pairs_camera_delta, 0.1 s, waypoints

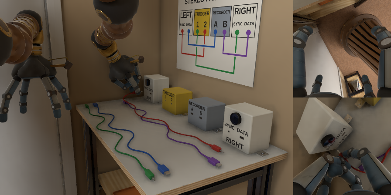R -45 -32 1163, 47 71 52, -79 60 -11, 0, tips 0 18 150, 14 2 176, 0 -23 112, -14 0 177. L -354 44 848, 6 99 11, 77 2 -64, 195, tips 0 110 179, 110 0 179, 0 -110 179, -110 0 179. Base. Camera 1127, 0 -96 -26

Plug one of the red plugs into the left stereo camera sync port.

R: position x=+15 y=-2 z=+7 rotation rx=+0.2 ry=+0.2 rz=+0.6 thumb thumb_x=+0 thumb_y=+5 thumb_z=-5 index index_x=-5 index_y=+0 index_z=-3 middle middle_x=+0 middle_y=-3 middle_z=+2 ring ring_x=+6 ring_y=+1 ring_z=-3 | L: position x=+0 y=+0 z=+0 rotation rx=+0.0 ry=+0.0 rz=+0.1 | base forward=+0 left=+0 turn_left=+0.0
